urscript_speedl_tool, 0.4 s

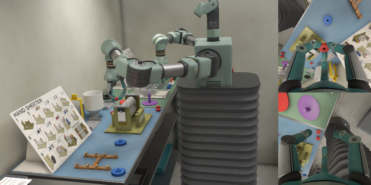R 108 492 1953, 0 100 0, 91 0 -42, 62, tips 0 -47 147, 30 17 147, -31 18 147. L -146 447 1471, -1 100 0, -49 0 -87, 21, tips 0 17 146, 16 -10 146, -18 -10 146. Base. Camera 669, -2 28 96, 100 7 0

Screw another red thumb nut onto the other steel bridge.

speedl(in_tool([-0.082, 0.001, 0.069, 0.00, 0.00, -1.31]), a=5) # right
rq_move(176) # right
set_thumb([0.000, 0.020, -0.002]) # right
set_index([-0.008, -0.005, -0.002]) # right
set_middle([0.010, -0.005, -0.002]) # right
speedl(in_tool([0.230, 0.071, -0.097, 0.01, -0.01, 0.00]), a=5) # left
rq_move(243) # left
set_thumb([0.000, 0.000, 0.000]) # left
set_index([0.000, 0.000, 0.000]) # left
set_middle([0.000, 0.000, 0.000]) # left
set_base([0.000, 0.000, 0.000])
